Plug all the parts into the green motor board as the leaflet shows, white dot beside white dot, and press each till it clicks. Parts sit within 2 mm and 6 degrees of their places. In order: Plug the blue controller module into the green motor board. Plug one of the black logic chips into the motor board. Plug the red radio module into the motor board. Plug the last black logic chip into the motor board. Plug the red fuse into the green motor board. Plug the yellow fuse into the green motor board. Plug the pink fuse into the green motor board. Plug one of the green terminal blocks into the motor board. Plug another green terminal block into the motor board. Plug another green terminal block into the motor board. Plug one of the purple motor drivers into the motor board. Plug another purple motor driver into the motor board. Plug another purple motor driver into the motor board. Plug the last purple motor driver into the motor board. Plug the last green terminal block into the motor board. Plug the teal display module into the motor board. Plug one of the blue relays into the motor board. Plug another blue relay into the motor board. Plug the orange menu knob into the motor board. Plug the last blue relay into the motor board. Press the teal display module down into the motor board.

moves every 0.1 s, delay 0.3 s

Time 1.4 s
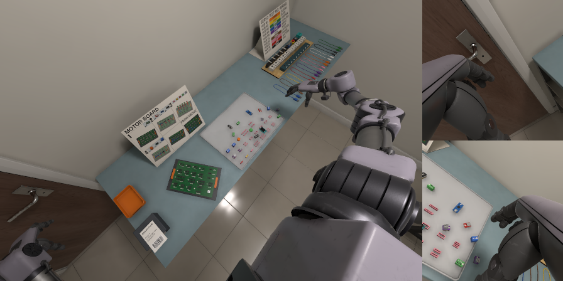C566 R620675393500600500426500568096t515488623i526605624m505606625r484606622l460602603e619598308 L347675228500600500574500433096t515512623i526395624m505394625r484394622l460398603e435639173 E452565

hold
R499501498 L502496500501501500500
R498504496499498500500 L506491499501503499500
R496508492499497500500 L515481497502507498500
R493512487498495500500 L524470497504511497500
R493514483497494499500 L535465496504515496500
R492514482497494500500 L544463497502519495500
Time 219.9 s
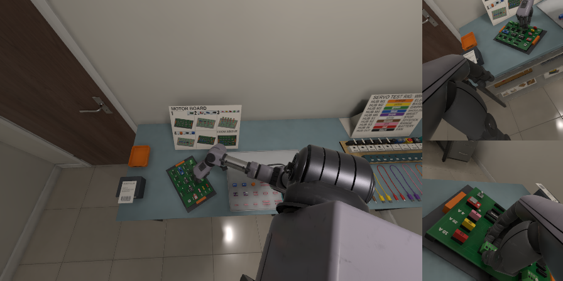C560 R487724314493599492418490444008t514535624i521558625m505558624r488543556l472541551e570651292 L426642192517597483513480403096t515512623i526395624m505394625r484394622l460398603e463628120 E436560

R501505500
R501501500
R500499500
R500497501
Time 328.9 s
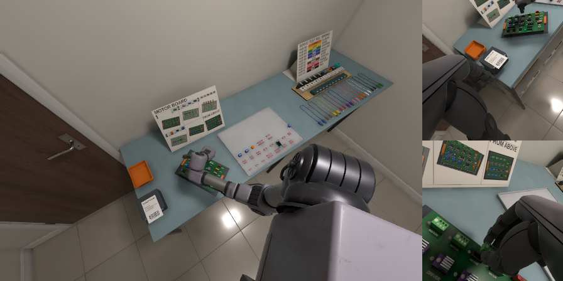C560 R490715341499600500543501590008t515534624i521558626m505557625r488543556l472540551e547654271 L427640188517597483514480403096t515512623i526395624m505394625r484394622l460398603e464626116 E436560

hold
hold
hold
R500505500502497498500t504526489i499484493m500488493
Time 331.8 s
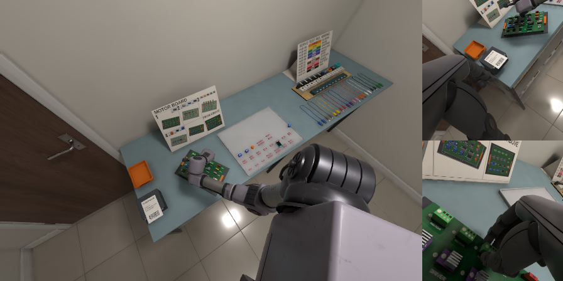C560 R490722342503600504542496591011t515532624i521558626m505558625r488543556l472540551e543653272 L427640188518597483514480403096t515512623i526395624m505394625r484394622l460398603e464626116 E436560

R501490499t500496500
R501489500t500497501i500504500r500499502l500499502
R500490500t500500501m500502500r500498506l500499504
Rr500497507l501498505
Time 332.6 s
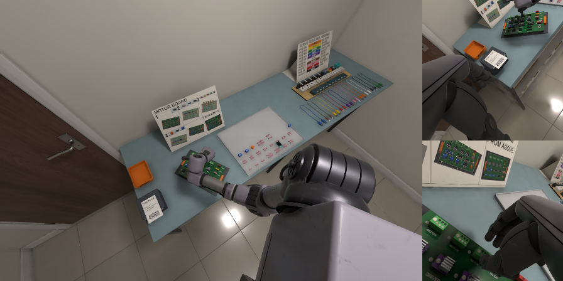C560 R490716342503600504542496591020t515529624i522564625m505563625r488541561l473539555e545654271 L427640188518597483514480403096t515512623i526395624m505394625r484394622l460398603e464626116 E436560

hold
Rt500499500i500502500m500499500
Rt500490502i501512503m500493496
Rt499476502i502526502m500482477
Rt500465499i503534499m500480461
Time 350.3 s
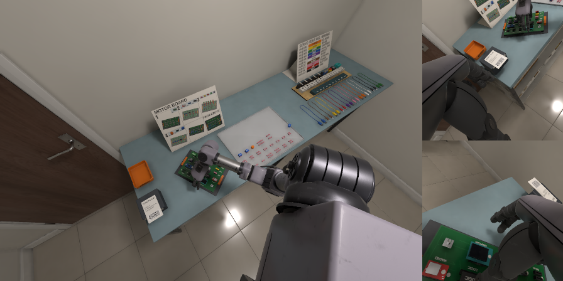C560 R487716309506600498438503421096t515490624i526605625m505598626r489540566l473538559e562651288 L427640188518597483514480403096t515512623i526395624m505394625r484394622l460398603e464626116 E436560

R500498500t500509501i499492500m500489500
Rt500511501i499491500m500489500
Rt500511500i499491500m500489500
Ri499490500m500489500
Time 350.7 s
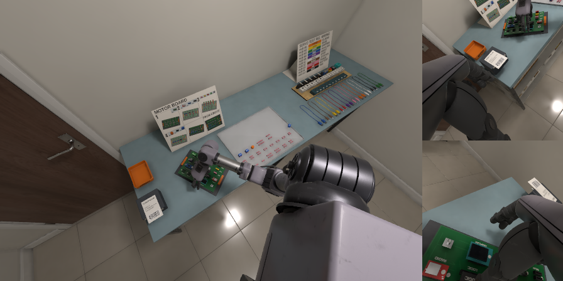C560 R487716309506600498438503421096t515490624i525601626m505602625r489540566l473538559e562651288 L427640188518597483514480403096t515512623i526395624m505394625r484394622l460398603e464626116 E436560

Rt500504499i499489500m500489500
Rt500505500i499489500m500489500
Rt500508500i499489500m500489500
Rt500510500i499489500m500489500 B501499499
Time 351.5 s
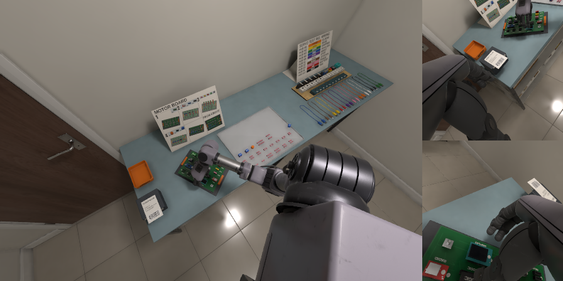C560 R487716309506600498438503421052t515509625i523577626m505576625r489540566l473538559e562651288 L427640188518597483514480403096t515512623i526395624m505394625r484394622l460398603e464626116 E436560

Rt501506499i500494499m500495499r500501499l500500499 B516475458
Rt500502500i500499500m500499500r500501500l500500501 B519469450
Rl500500501 B522465443
Rt500502500i500503500m500502500r500500501l500500501 B524461436
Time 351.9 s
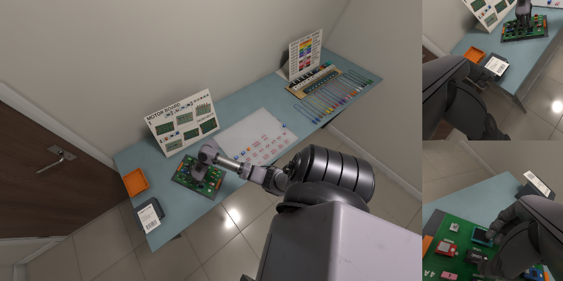C560 R485716310506600498437503423032t515522625i522568626m505569625r489540566l473538559e560651288 L423641190517597482512480403096t515512623i526395624m505394625r484394622l460398603e459626117 E436560

Rt500502500m500501500 B526457430
B527454426
B528452423
B528450420
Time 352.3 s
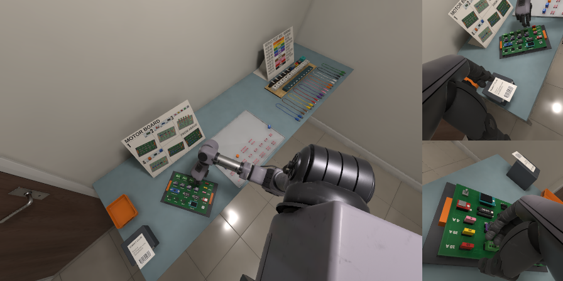C560 R490716317506600498436502423028t515524625i522567625m505568625r489541566l473538560e564651294 L425641198517597482511480403096t515512623i526395624m505394625r484394622l460398603e461627125 E436560

B529448417
B530449417
B530449417
B529450418
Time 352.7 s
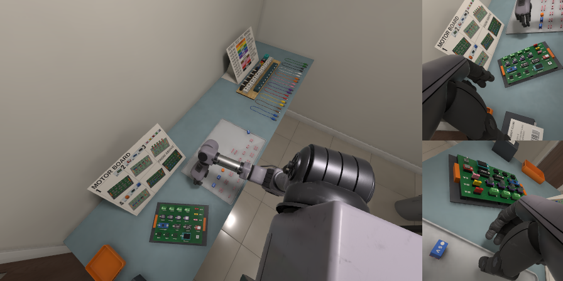C560 R493716317506600498436502423027t515526624i522568625m505568625r489540566l473538560e567651295 L429640198517597482512480403096t515512623i526395624m505394625r484394622l460398603e466626125 E436560

B529450419
B527453424
B526456428
B525459433
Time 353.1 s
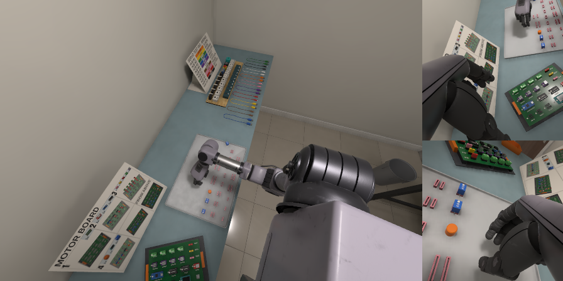C560 R491716319506600498436502423027t515526624i522568625m505568625r489540566l473538560e566651296 L427641200517597482511480403096t515512623i526395624m505394625r484394622l460398603e463626127 E436560

B523463439
B520467446
B517473455
R501501498 B514477463
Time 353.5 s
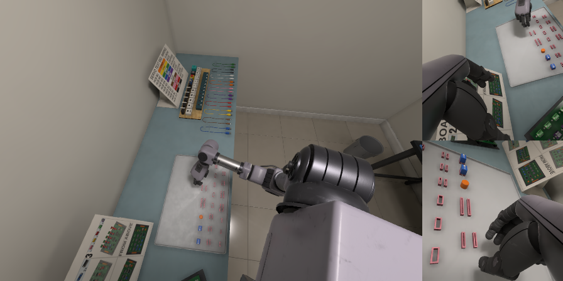C560 R493715316506600498436502423027t515526624i522568625m505568625r489540566l473538560e567651293 L429640197517597482511480403096t515512623i526395624m505394625r484394622l460398603e465626124 E436560

B511483473
B507489481
B504495490
hold
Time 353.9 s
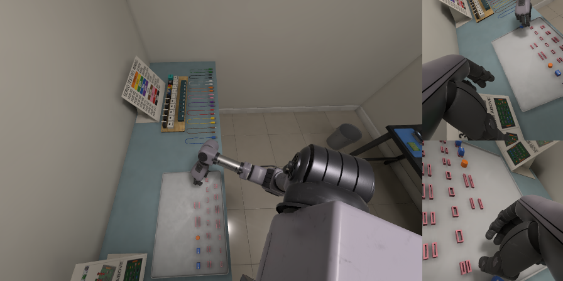C560 R487718314506600498437503422027t515526624i522568625m505568625r489540566l473538560e562653291 L425643193517597482513480403096t515512623i526395624m505394625r484394622l460398603e462629121 E436560

hold
hold
hold
hold
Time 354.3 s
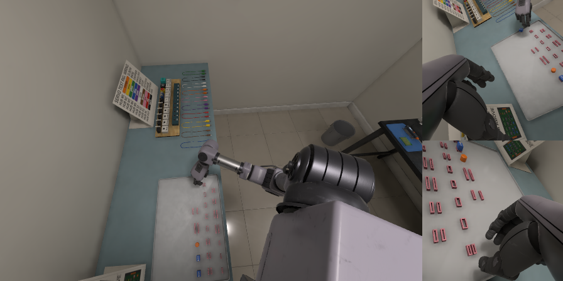C560 R488719308506600498438502422027t515526624i522568625m505568625r489540566l473538560e563654286 L427644187517597483513480403096t515512623i526395624m505394625r484394622l460398603e464629115 E436560

R495502502500502501500
R490506505501505502500
R481510509501509503500
R475512512501513504500
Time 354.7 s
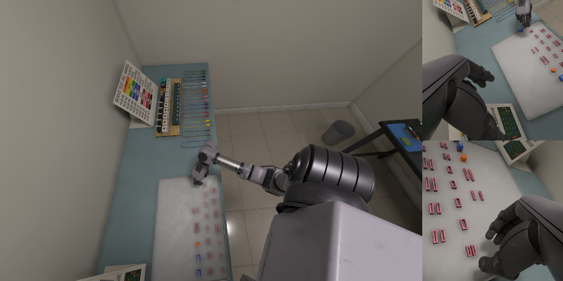C560 R489715312506600498438503422027t515526624i522568625m505568625r489540566l473538560e564650290 L428640191517597483514480403096t515512623i526395624m505394625r484394622l460398603e465625119 E436560

R478511511502511504500
R486508507502507502500
R493505503501504501500
hold
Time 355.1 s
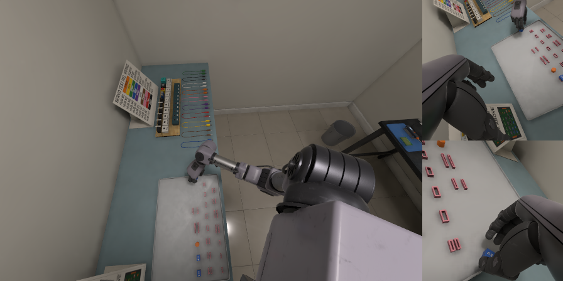C560 R481719316502600499427500432027t515526624i522568625m505568625r489540566l473538560e559651290 L428640191517597483514480403096t515512623i526395624m505394625r484394622l460398603e465626119 E436560

hold
hold
hold
hold
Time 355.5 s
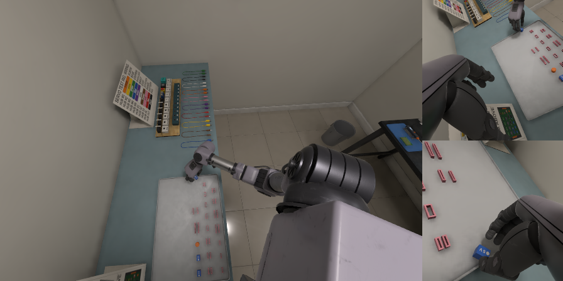C560 R478721317500600500424500435027t515526624i522568625m505568625r489540566l473538560e557651290 L428640191517597483514480403096t515512623i526395624m505394625r484394622l460398603e465626119 E436560

hold
R500500499
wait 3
R501498500500499500500
R501496501
R501499501500498500500
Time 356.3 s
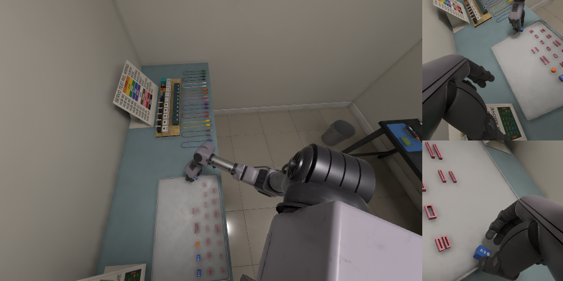C560 R478721317500600500424500435027t515526624i522568625m505568625r489540566l473538560e557651290 L428640191517597483514480403096t515512623i526395624m505394625r484394622l460398603e465625119 E436560

R501502501
R501503500
hold
hold
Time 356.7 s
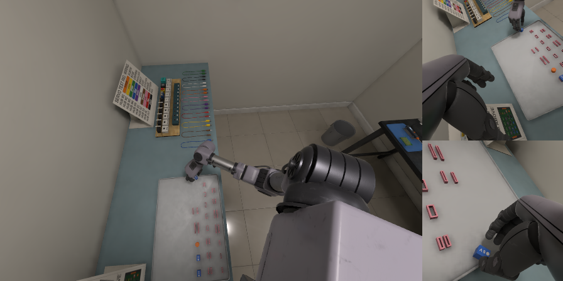C560 R478721317500600500425500434027t515526624i522568625m505568625r489540566l473538560e557651290 L428640191517597483514480403096t515512623i526395624m505394625r484394622l460398603e465625119 E436560

hold
R500498501
R500496501
R500499501
R500503500
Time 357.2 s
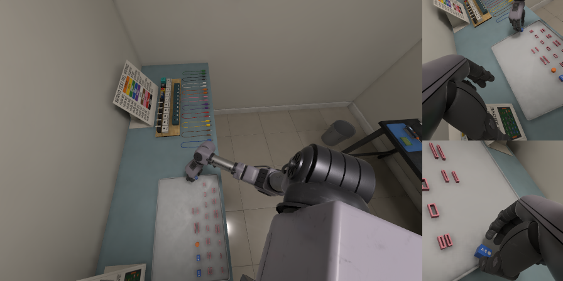C560 R479721317500600500425500433027t515526624i522568625m505568625r489540566l473538560e557651290 L428640191517597483514480403096t515512623i526395624m505394625r484394622l460398603e465625119 E436560

hold
hold
hold
R500498500
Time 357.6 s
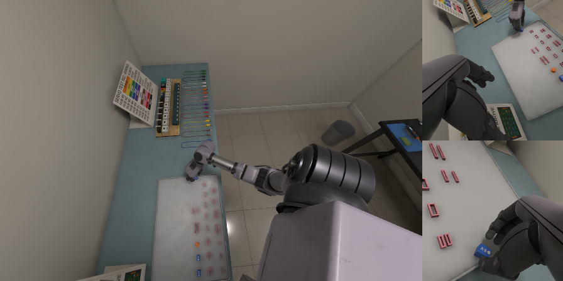C560 R479721317500600500425500434027t515526624i522568625m505568625r489540566l473538560e557651291 L428640191517597483514480403096t515512623i526395624m505394625r484394622l460398603e465625119 E436560

R500497500
R500499500
R500503500
hold
hold
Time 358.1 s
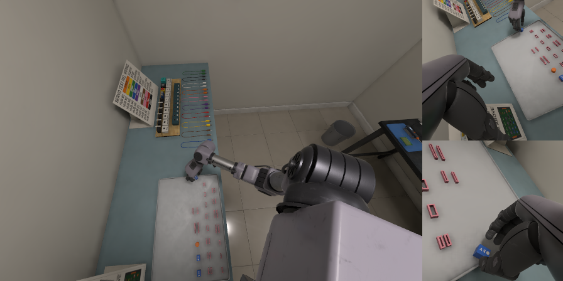C560 R479720317500600500425500434027t515526624i522568625m505568625r489540566l473538560e557651291 L428640191517597483514480403096t515512623i526395624m505394625r484394622l460398603e465625119 E436560

hold
R500498500
R500497500
R500499500
R500502500
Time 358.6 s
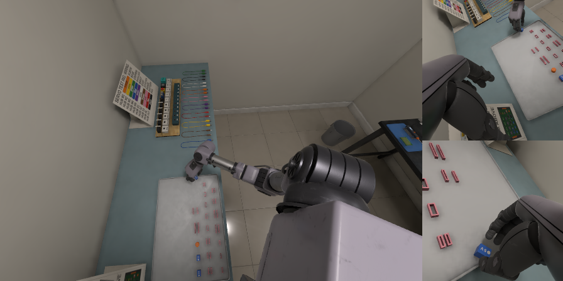C560 R479721317500600500425500434027t515526624i522568625m505568625r489540566l473538560e557651291 L428640191517597483514480403096t515512623i526395624m505394625r484394622l460398603e465625119 E436560

hold
R500501500
hold
hold
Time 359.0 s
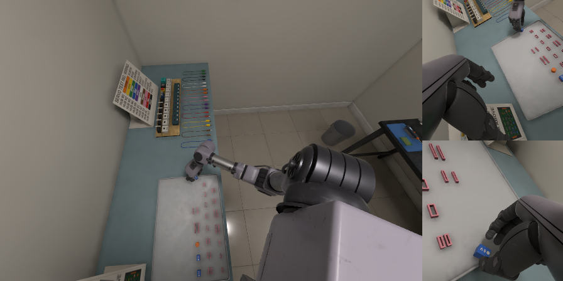C560 R479721317500600500425500433027t515526624i522568625m505568625r489540566l473538560e557651291 L428640191517597483514480403096t515512623i526395624m505394625r484394622l460398603e465625119 E436560

R500505498506500501500
R500509496511500501500
R501510495509500501500
R501509499
R500506502
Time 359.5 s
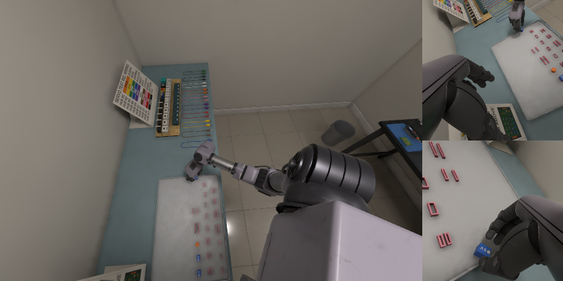C560 R478722318500600503425502434027t515526624i522568625m505568625r489540566l473538560e557651289 L428640191517597483514480403096t515512623i526395624m505394625r484394622l460398603e465625119 E436560

R499504501
hold
hold
hold
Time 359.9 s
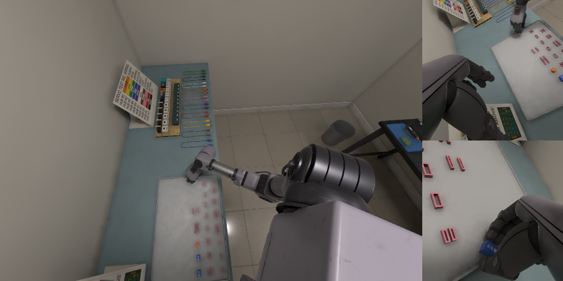C560 R479725317499599511425507434027t515526624i522568625m505568625r489540566l473538560e557652285 L428640191517597483514480403096t515512623i526395624m505394625r484394622l460398603e465626119 E436560

Rt500504500i500497500m500497500
Rt500505500i500496500m500495500
Rt500505500i500496500
Rt500505500i500496500m500495500
Rt500505500i500496500m500495500
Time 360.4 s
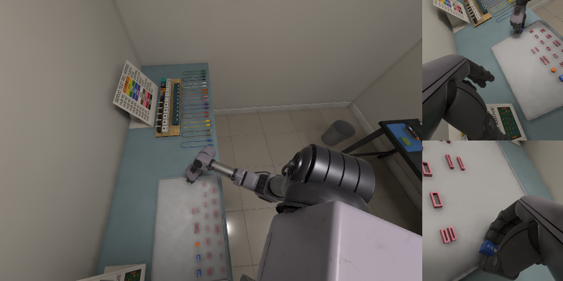C560 R478726317499599511425506434024t515527625i522567625m505567625r489540566l473538560e557652285 L428640191517597483514480403096t515512623i526395624m505394625r484394622l460398603e465626119 E436560

Ri500496500m500495500
Rt499500500i500495500m500499500
Rt500505498i500498499m500498499
Rt501514495i500496498m500495497r500500498l500500498
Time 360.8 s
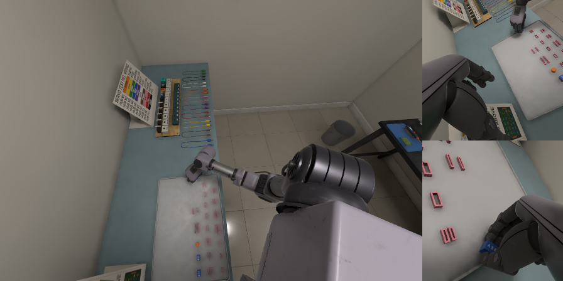C560 R478726317499599511425506434014t515533625i522562625m505561625r489540566l473538560e557652285 L428640191517597483514480403096t515512623i526395624m505394625r484394622l460398603e465625119 E436560

Rt503522492i499493497m500491496r500500497
R500498500t503522492i499491497m500490495l500500497
R500495500t502520493i499490497r500500497
R500489500r500500497l500500498
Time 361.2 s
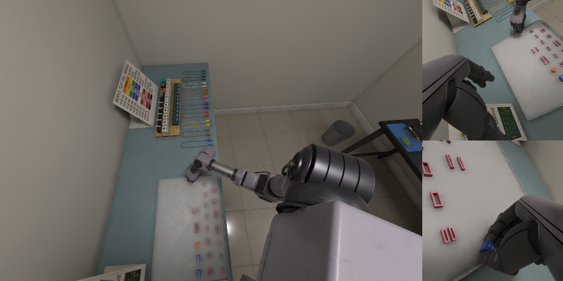C560 R479726317499599511425506434012t515533624i522561625m505560625r489540566l473538560e557652285 L428640191517597483514480403096t515512623i526395624m505394625r484394622l460398603e465626119 E436560

R500481500l500500498
R500476500r500500497l500500498
R500476500
R500481500m500490496r500501497l500501498
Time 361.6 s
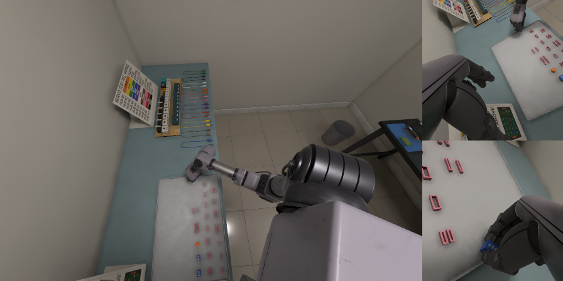C560 R479722317499599511425506434011t515535624i522561625m505560625r489540561l473538556e558652285 L428640191517597483514480403096t515512623i526395624m505394625r484394622l460398603e465625119 E436560

hold
R500498500
Rr500501498l500501498
hold
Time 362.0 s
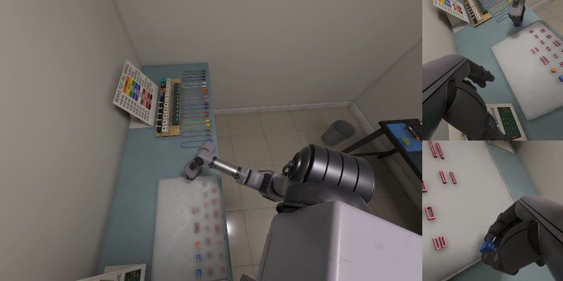C560 R479714317499599511425506434011t515535624i522561625m505560625r488541559l473538554e561652285 L428640191517597483514480403096t515512623i526395624m505394625r484394622l460398603e465625119 E436560

B499501502
B498504508
B496509516
B494514526
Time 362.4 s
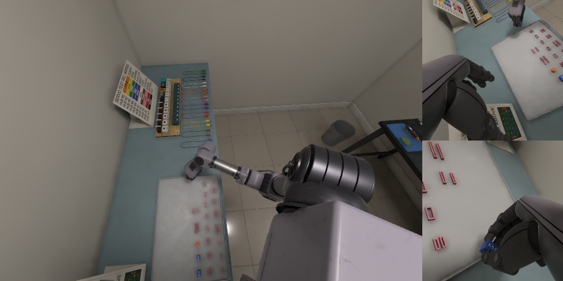C560 R479713317499599511425506434011t515535624i522561625m505560625r488542556l472539552e561652286 L428640191517597483514480403096t515512623i526395624m505394625r484394622l460398603e465625119 E436560

B492518534
B489522542
B487526550
B485529556
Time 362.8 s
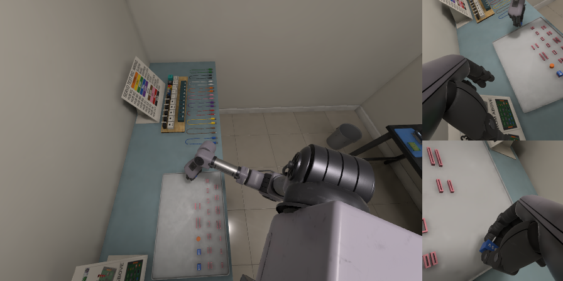C560 R477716316499599511426506433011t515535624i522561625m505560625r488542556l472540552e561654286 L428642189518597483515480403096t515512623i526395624m505394625r484394622l460398603e466628119 E436560

B484532563
B482534568
B480537575
B479539577
